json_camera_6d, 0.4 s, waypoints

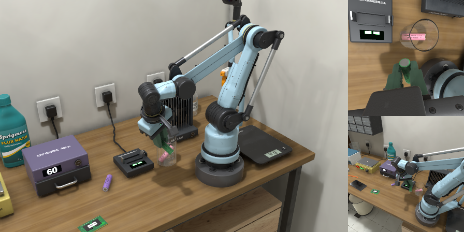R -41 75 1140, 12 63 77, 65 -64 42, 17. Camera 738, -1 -88 -47
{"arm": {"position": [-0.041, 0.075, 1.140], "rotation": [-0.753, -0.449, 0.482, 0.647, -0.637, 0.419], "gripper": 0.017}}

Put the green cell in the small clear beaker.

{"arm": {"position": [-0.034, 0.033, 1.176], "rotation": [-0.379, -0.737, 0.560, 0.925, -0.328, 0.194], "gripper": 0.000}}
